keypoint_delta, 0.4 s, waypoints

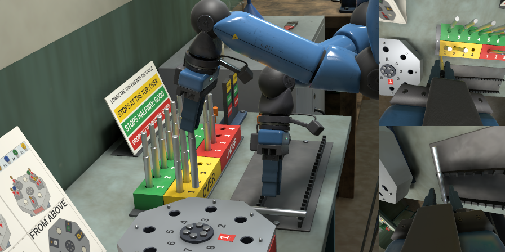R 121 617 1153, -12 92 -37, 28 39 88, 34. L -35 470 1184, -24 96 11, 40 0 92, 13. Base. Camera 681, -3 37 93, 100 8 0

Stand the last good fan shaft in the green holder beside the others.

R500509496501504508497497492 L500499500498501496502501504 B500500500
